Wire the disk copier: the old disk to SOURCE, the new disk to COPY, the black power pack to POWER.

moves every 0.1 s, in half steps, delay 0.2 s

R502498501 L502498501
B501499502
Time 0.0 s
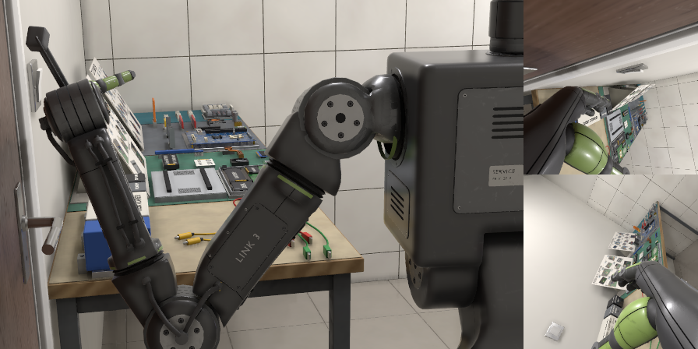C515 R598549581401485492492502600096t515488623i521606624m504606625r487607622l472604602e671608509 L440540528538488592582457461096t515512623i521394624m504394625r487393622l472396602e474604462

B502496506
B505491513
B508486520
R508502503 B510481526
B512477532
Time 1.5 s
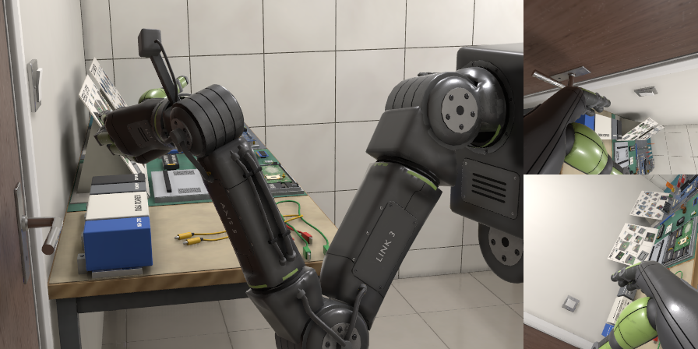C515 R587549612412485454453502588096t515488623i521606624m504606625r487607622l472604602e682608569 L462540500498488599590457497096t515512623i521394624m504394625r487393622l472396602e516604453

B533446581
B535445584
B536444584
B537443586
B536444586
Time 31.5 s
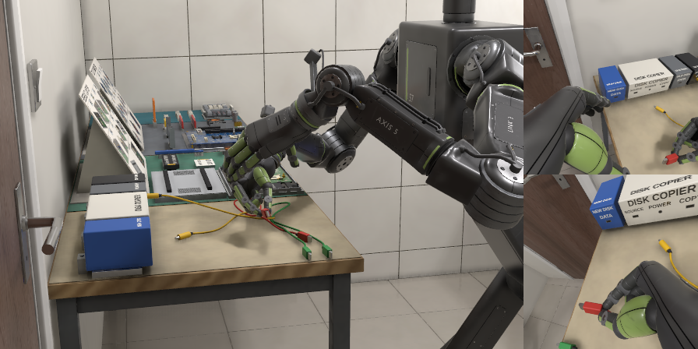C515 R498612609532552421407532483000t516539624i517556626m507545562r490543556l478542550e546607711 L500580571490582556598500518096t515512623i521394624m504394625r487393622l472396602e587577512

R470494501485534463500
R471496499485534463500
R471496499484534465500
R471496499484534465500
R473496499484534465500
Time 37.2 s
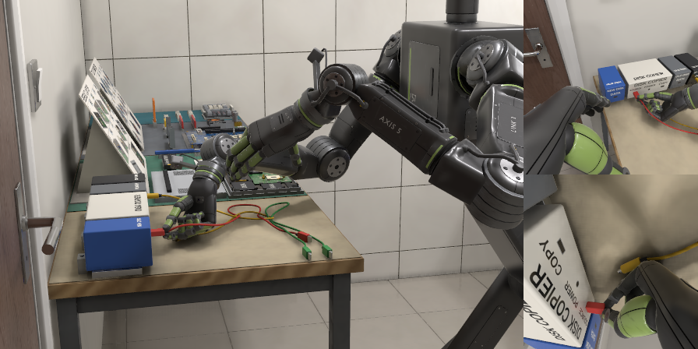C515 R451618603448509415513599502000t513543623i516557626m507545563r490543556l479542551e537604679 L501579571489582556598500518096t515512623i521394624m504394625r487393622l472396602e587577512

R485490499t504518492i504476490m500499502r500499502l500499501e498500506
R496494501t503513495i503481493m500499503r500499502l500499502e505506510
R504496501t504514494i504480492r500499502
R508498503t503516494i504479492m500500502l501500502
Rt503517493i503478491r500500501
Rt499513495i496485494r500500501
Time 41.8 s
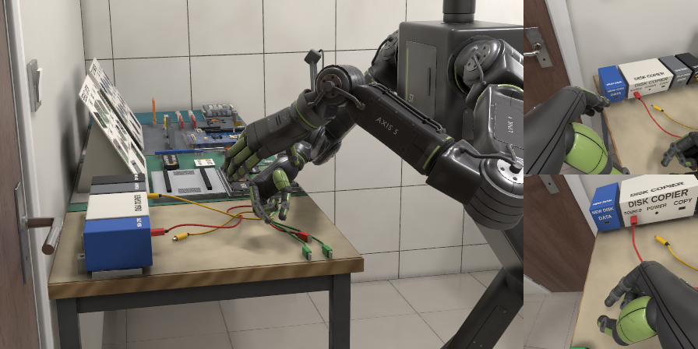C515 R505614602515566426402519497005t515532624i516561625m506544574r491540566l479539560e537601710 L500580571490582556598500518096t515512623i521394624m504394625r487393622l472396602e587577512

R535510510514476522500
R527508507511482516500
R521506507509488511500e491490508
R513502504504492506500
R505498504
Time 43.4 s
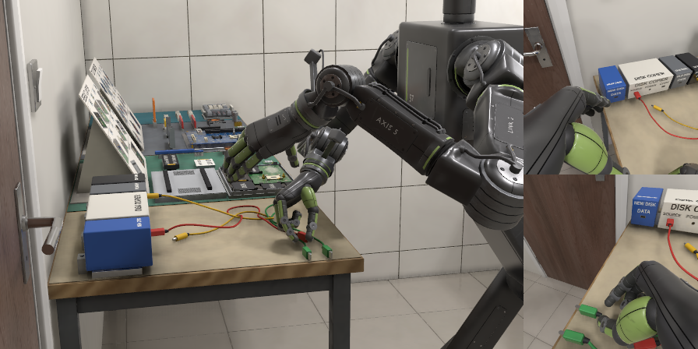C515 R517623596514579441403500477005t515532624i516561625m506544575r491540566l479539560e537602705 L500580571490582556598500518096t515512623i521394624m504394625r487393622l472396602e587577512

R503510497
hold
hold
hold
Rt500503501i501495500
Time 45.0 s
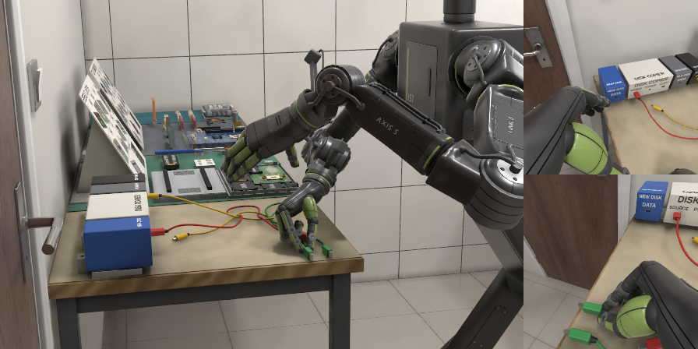C515 R517626593514579440403500478000t516537625i517554626m506544572r490540564l479539558e538604703 L500580571490582556598500518096t515512623i521394624m504394625r487393622l472396602e587577512

Rt500516494i502485494m500500497l500501498
Rt500517494i502484494r500501498
Rt500518493i502483493m500501498r500501498l500501498
Rt501519493i503482493m500501498r500501498
Rt501521492i503481492r500501498l500501498
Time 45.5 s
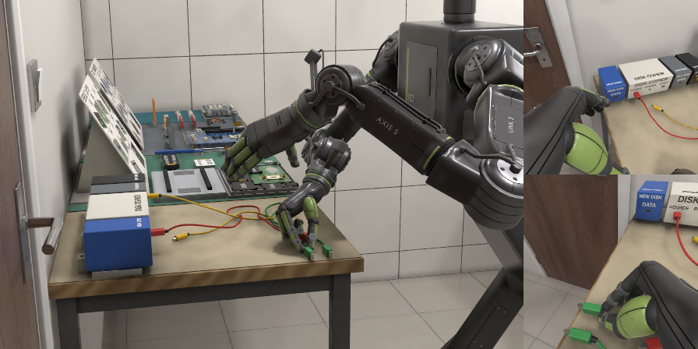C515 R518626593514579440403500478000t516537625i517553626m506544567r490541560l478540555e538604703 L500580571490582556598500518096t515512623i521394624m504394625r487393622l472396602e587577512

hold
R501500503t501523491i504479491m500500498r500501498
R501496503
R499490502
R499482504t502520493i503481492m500500499l501500499e487490500
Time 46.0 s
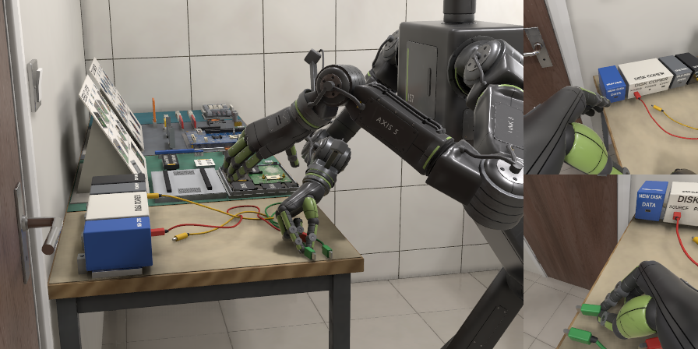C515 R518626593514579440402500478000t516537625i519553626m506545565r490542557l478541552e538604703 L500580571490582556598500518096t515512623i521394624m504394625r487393622l472396602e586577512

R501474503t501514495i502487495r500500499
R503472503t501512496i502489496
R501476503i501489496
hold
hold
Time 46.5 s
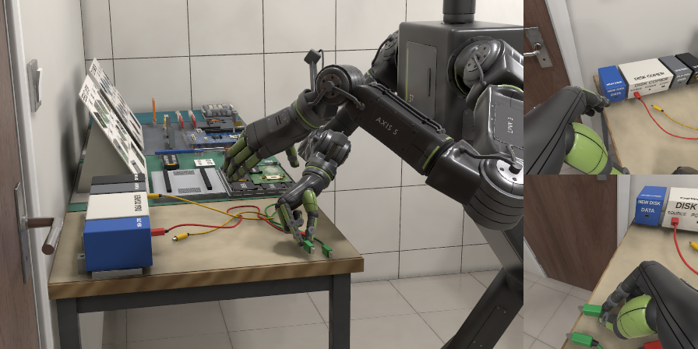C515 R517622593514579441402500478000t515537625i516553626m506545563r490543556l479541551e536603702 L500580571490582556598500518096t515512623i521394624m504394625r487393622l472396602e586577512

hold
R493494508496504494500
R484488516492512487500
R473482523490518480500
R468478527487522475500
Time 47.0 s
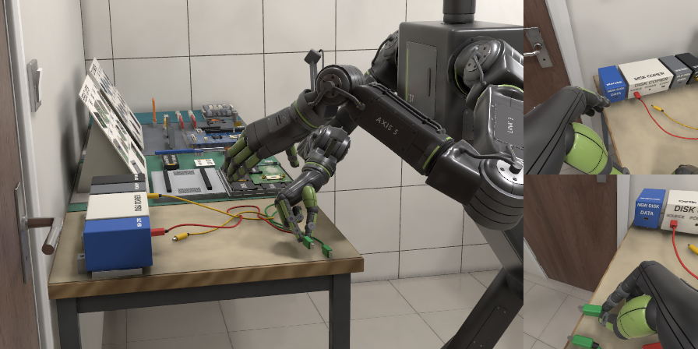C515 R517620594514578439402501479000t515537625i516553626m506545563r490543556l479541551e536602702 L500580571490582556598500518096t515512623i521394624m504394625r487393622l472396602e586577512

R459476533483528469500
R454478535480532466500
R452482537481532464500e508498522
R454486537481532464500e506498521
R454488537481534464500e509502518
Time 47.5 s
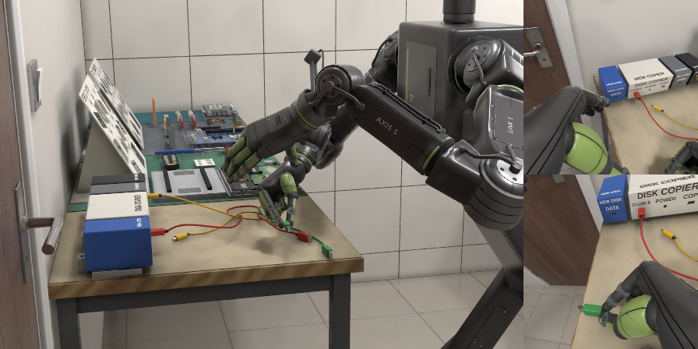C515 R507615600517565426403525500000t515537625i516553626m506545563r490543556l479541551e538603707 L500580571490582556598500518096t515512623i521394624m504394625r487393622l472396602e587577512

R454494537479534463500e511506512
R454496535479532463500e511506510
R454496535481532464500e510504508
R454496535481534464500
R456498536481534464500
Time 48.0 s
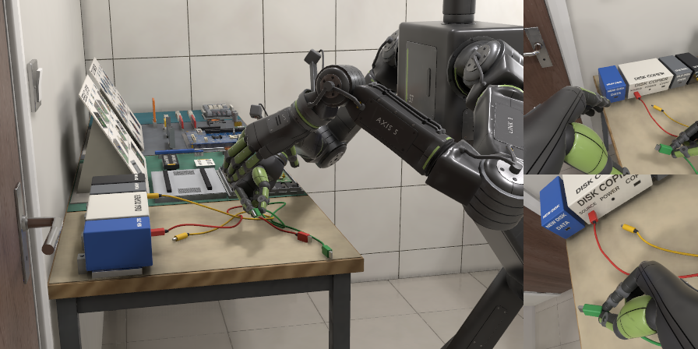C515 R494612609511544411420557519000t515537625i516553626m506545563r490543556l479541551e540603712 L500580571490582556598500518096t515512623i521394624m504394625r487393622l472396602e587577512

R456498536481532464500
R457498534481532464500
R457498534481534464500
R457500534481534464500t501513496i502488496
R457504534481532464500t501512496i502489496
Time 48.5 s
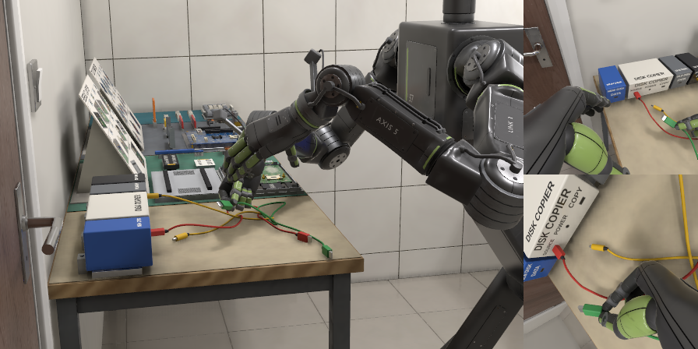C515 R481611618494526404452584526000t515537625i516553626m506545563r490543556l479541551e543604712 L500580571490582556598500518096t515512623i521394624m504394625r487393622l472396602e587577512

R457506534479532463500
R458510532479534463500
R458514532481532464500t501514495i502487495e496500492
R460518531482530466500t502516494i503484494
R461518527483528469500t501512496i502489496
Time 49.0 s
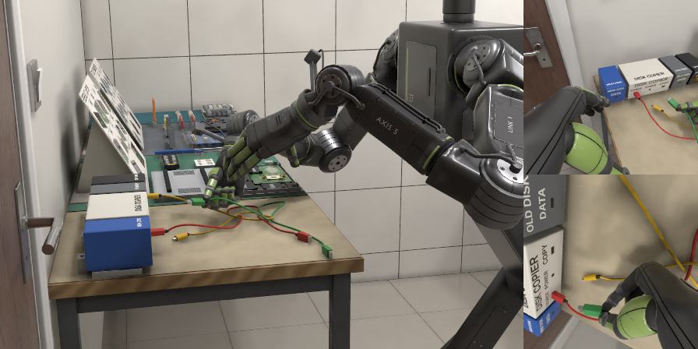C515 R468612626470514405491598517000t515537625i516554626m506545563r490543556l479541551e543606709 L500580571490582556598500518096t515512623i521394624m504394625r487393622l472396602e587577512

R459518516488520479500t502513496i502488496
R453516507494514487500t501512497
R460514501i501488496
R471510499t501512496
R485504499500500500500t501513496
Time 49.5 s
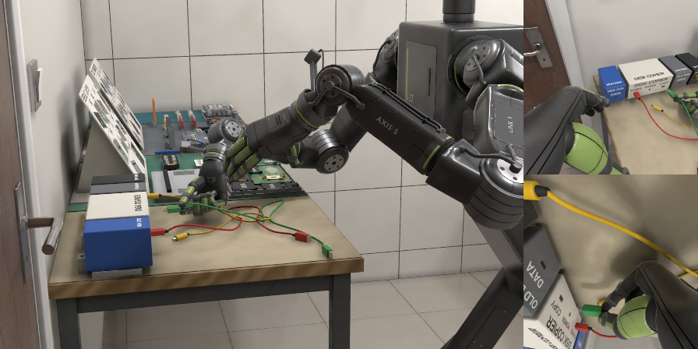C515 R456617632453511412517599503000t515537625i517554626m506545563r490543556l479541551e540605705 L500580571490582556598500518096t515512623i521394624m504394625r487393622l472396602e587577512

hold
hold
hold
hold
R497498501500502500500
R494498500502506501500
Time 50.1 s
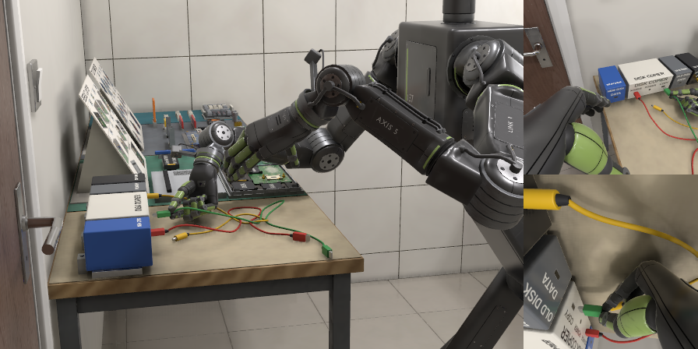C515 R451618631453511413518598503000t514538625i516554626m506545563r490543556l479541551e538604703 L500580571490582556598500518096t515512623i521394624m504394625r487393622l472396602e587577512

R494498498502508501500
R496498499502506501500
R494498500
R491498501499502502500
R492498499
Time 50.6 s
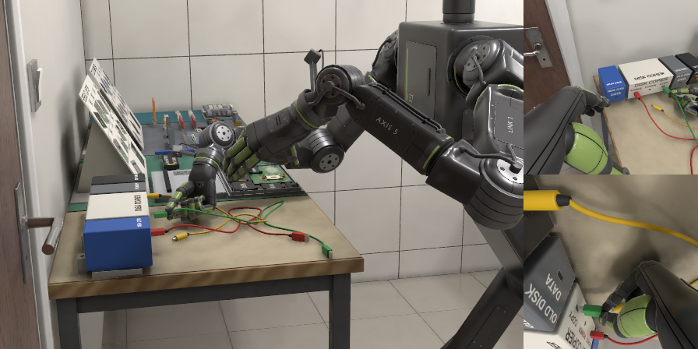C515 R450619631449512415518598503000t514538625i516554626m506545563r490543556l479541551e538604702 L500580571490582556598500518096t515512623i521394624m504394625r487393622l472396602e587577512

R492496499t502514495i502486495
R494494500500500500500t503516495i503484494
Rt503517494i503482493
Rt503519493i504480492
Rt503521492i504478491
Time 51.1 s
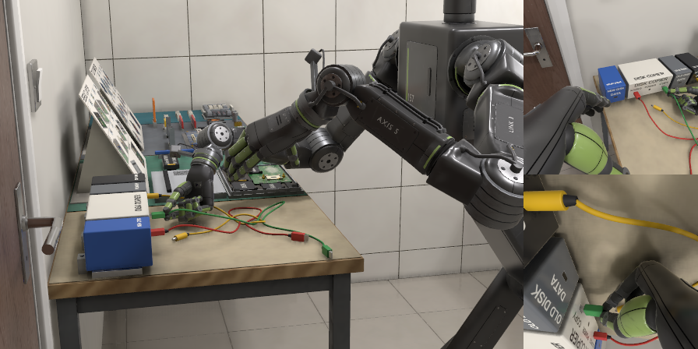C515 R449619631448512415517598503000t514538625i516554626m506545563r490543556l479541551e537603701 L500579571490582556598500518096t515512623i521394624m504394625r487393622l472396602e587577512

R494496500t504527488i505472487
R492494499t507538479i509461477
R488492498t507541476i509458473
R485490495i509458473
R483490494
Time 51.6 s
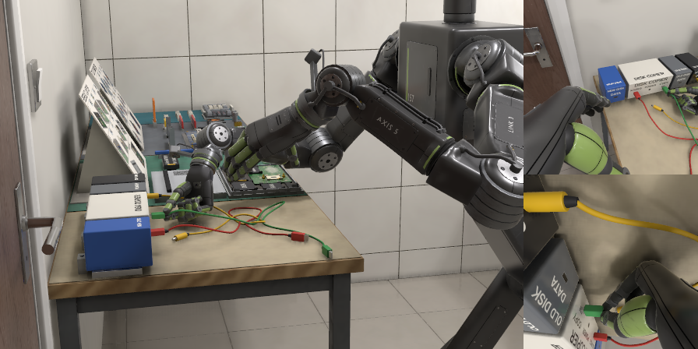C515 R448619631448512415518598503000t513540624i516554626m506545563r490543556l479541551e537603701 L500579571490582556598500518096t515512623i521394624m504394625r487393622l472396602e587577512

R480488496t508536480i509461476
R479486495t507531485i508464481
R480486496t506527488i506469485m500500501r500500501l500500501
R477484492t505523491i505473488m500500502r500500502
R473484491t506524490i506471487m500500503r500499502l500499502
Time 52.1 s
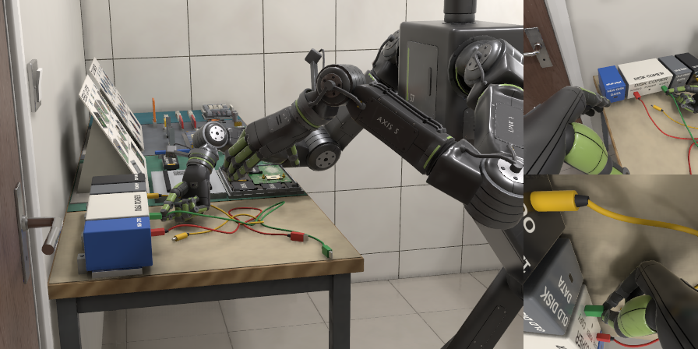C515 R447619631449513415519598504000t512541624i516555626m506545563r490543556l479541551e535602700 L500579571490582556598500518096t515512623i521394624m504394625r487393622l472396602e586577512

R471484492t505519493i504476491r500499502
R471484492t504513496i503481494m500499502r500499502l501499502
Rt504507498i502486496m500499503r500499502
hold
Rm500500503r500500502l500500502
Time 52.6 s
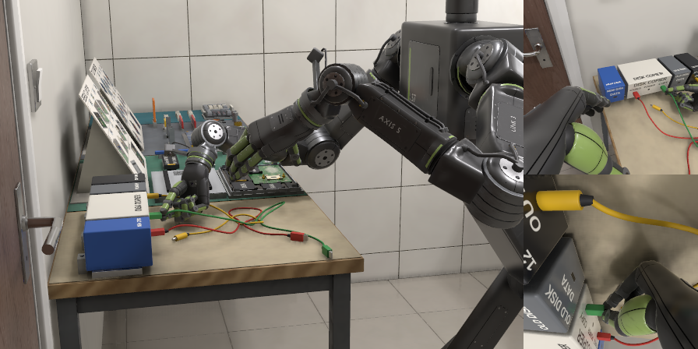C515 R446618631449514415519598504000t512542624i516556627m506544566r490542559l478540554e534601699 L501579572489582556598500518096t515512623i521394624m504394625r487393622l472396602e587577512

R475488492t505509497i503483494
R490492492t507509497i503480494
R504496495t509509497i504478493
R510498495t509510497i504477492m500500499
R514498496t508513496i504477492
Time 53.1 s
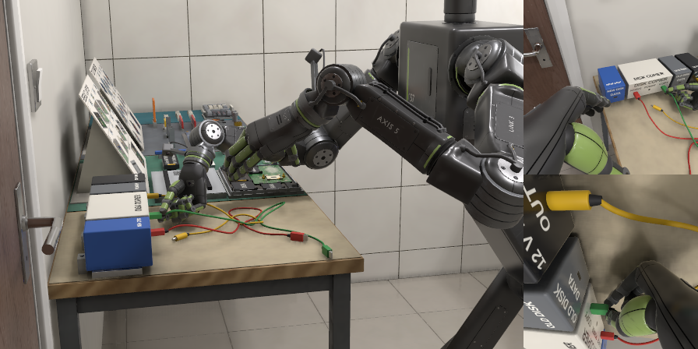C515 R445618631449513415518598504000t507544623i515561628m506544570r490541562l478540556e534601699 L500579571490582556598500518096t515512623i521394624m504394625r487393622l472396602e586577512

R513498498t507515496i503476492l501500499
Rt506516495i502476491
Rt504518493i500475490m500500499r500500499
Rt505520492i503475490
Rt504521492i504475490
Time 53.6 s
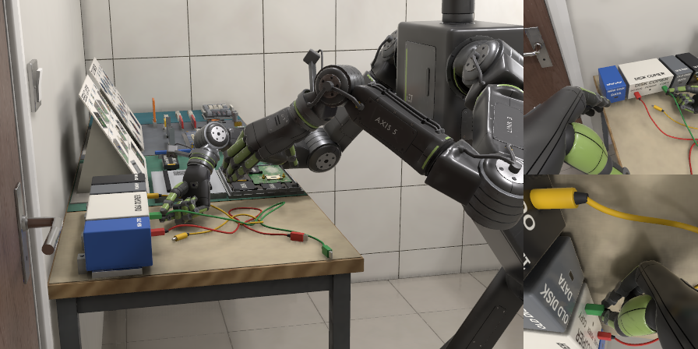C515 R447619630448512415517598503000t512540625i517557627m506544569r490541562l479540555e536603700 L500580571490582556598500518096t515512623i521394624m504394625r487393622l472396602e587577512

hold
Rt503515494i503483493m500500501r500500501l500500501
Rt502503498i500497498m500500504r500499503l500500502
Rt501494499i499506499m500500506r500499505l500498503
Rt501493500i499507499r500499503l500499503
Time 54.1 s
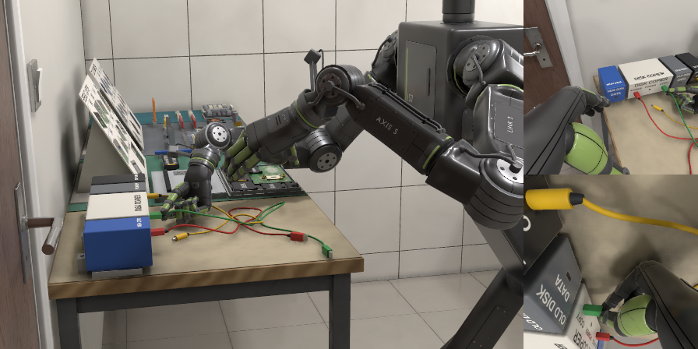C515 R447619630448512415518598503000t514539625i517554626m506544568r490541561l479540555e536603700 L500580571490582556598500518096t515512623i521394624m504394625r487393622l472396602e587577512

Rt500492500i498506499r500500502
Rt500496500
Rt500499500i499500500l500500501
Rt500501500
hold
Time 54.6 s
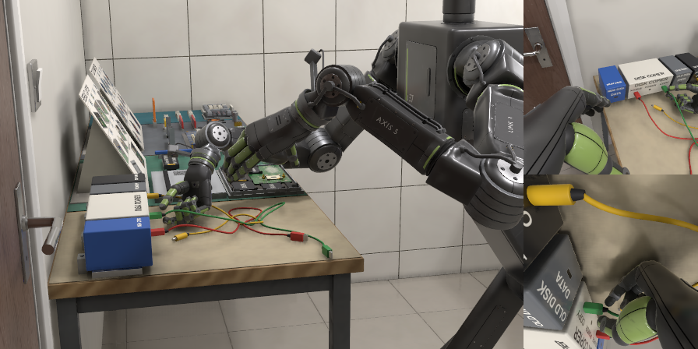C515 R447618630448511415517598503007t515531624i515562625m506544574r491540566l479539559e536603700 L500580571490582556598500518096t515512623i521394624m504394625r487393622l472396602e587577512

R503498505
R513494519
R524488535
R538474544
R549462544499498502500e526506553
R544460519501486515500
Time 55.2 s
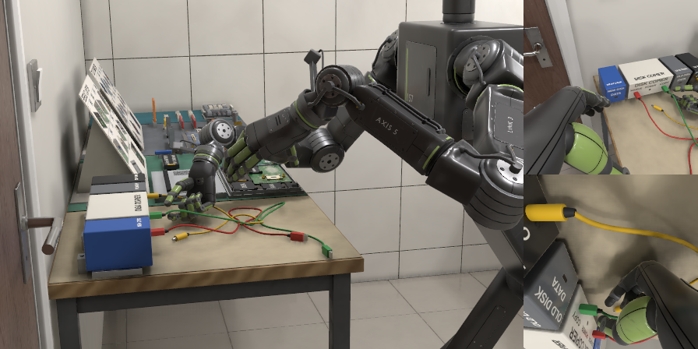C515 R451617635448512415517598503005t515532624i515561625m506544574r491540566l479539560e538604703 L500580571490582556598500518096t515512623i521394624m504394625r487393622l472396602e587577512

R533464490501472528500
R521470469501464536500
R517474463502464539500
R518478466502464539500
R522480467502464537500
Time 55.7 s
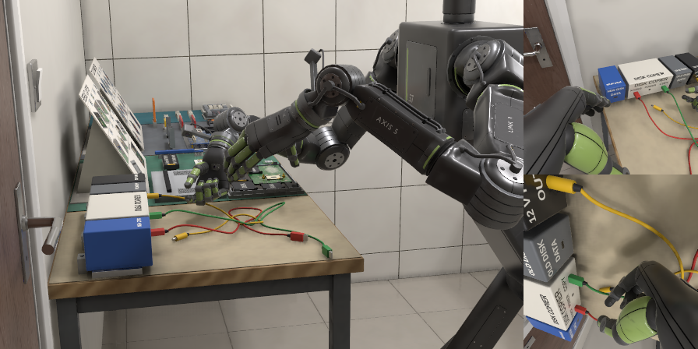C515 R460608634465504406495600506005t515532624i515561625m506544574r491540566l479539560e542605712 L500580571490582556598500518096t515512623i521394624m504394625r487393622l472396602e587577512

R523482470502464537500
R527482471502462539500
R529486472502462539500
R530486472502464539500
R532490475502464537500
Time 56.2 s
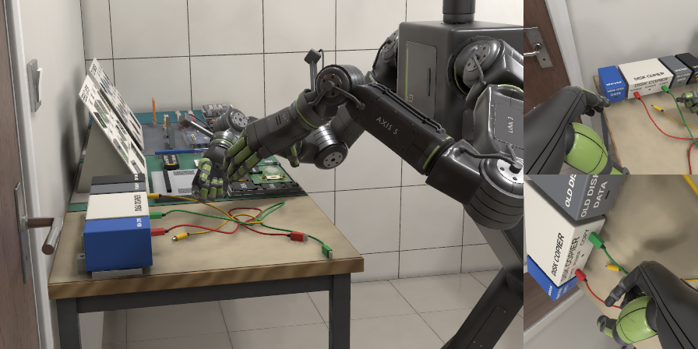C515 R467603625498500400460592500005t515532624i515561625m506544574r491540566l479539560e541604711 L500580571490582556598500518096t515512623i521394624m504394625r487393622l472396602e587577512

R535492478502464537500
R536494481502462539500
R536494481502462539500
R535498484502464537500
R536502487502464537500
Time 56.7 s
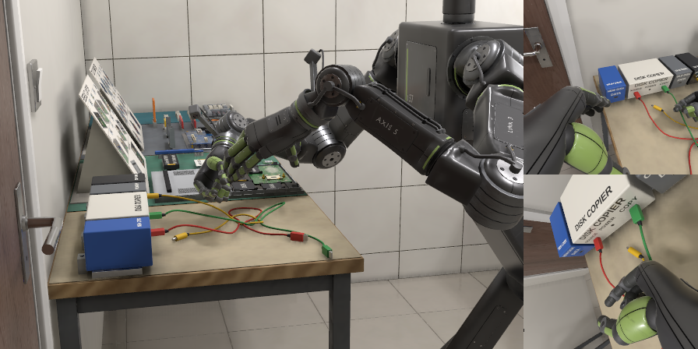C515 R477602618531507405434573484005t515532624i515561625m506544574r491540566l479539560e540603710 L500580571490582556598500518096t515512623i521394624m504394625r487393622l472396602e587577512

R537506491502464539500
R536506493502464539500
R535508495502464539500
R535508495502462537500
R534512499502462537500
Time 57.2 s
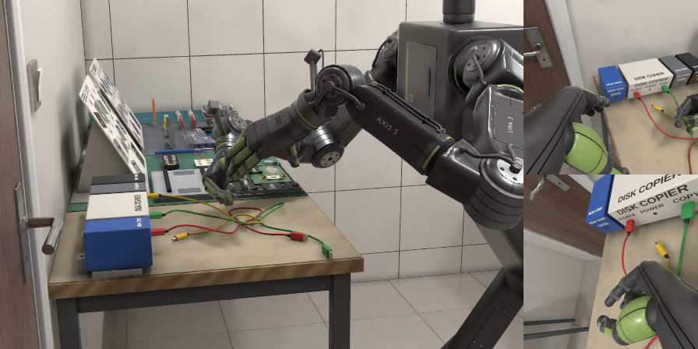C515 R487604615556525421422548460005t515532624i515561625m506544574r491540566l479539560e538602709 L500580571490582556598500518096t515512623i521394624m504394625r487393622l472396602e587577512

R531514502502464539500
R528518503502464539500
R528518503502464539500
R526520505501464536500
R523522508502464537500
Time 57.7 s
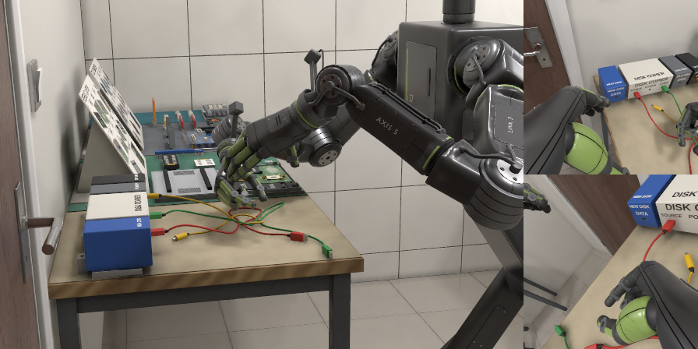C515 R496609616567548443428523435005t515532624i515561625m506544574r491540566l479539560e537601708 L500580571490582556598500518096t515512623i521394624m504394625r487393622l472396602e587577512

R518522510503466535500
R514520509502468532500
R512516508501472528500
R510512508501478523500
R508510507501484517500
